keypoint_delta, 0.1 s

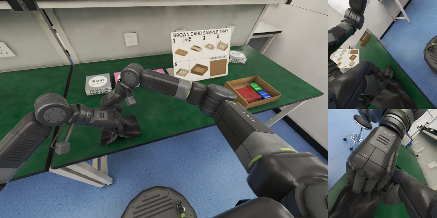R -196 458 321, -1 100 0, -97 -1 -22, 0, tips 17 44 122, 22 58 125, 4 58 124, -13 53 122, -28 55 110. L -178 457 247, -2 98 20, -97 2 -23, 0, tips 16 -43 123, 20 -58 126, 4 -57 125, -13 -53 122, -27 -54 109. Base. Head -17 43. Camera 535, 4 78 62, 100 -5 0

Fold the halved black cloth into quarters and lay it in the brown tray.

R500483500t502524488i498483493m500494497r500500500l500500500 L500482501t500490496i500509497m500502499r500500499l500500500 B500500500 E500500
